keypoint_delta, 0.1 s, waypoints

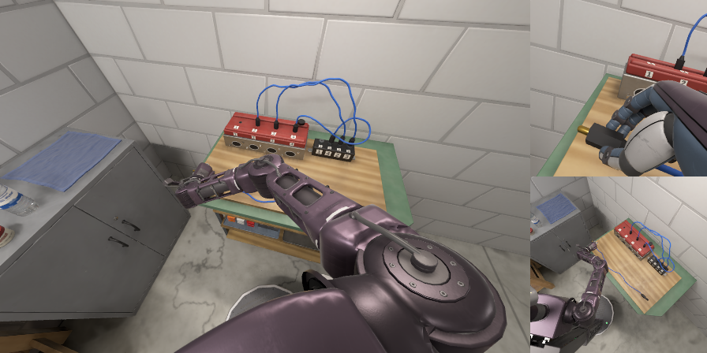R -260 557 445, -36 81 46, 40 -31 86, 16, tips 13 25 104, 20 53 105, 5 54 105, -9 35 47, -18 34 43. Base. Head -25 52. Camera 644, 0 79 61, 100 0 0

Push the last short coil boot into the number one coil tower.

R511433505490492502466498478t500513496i499493498m500492497r500500500l500500500 B499500500
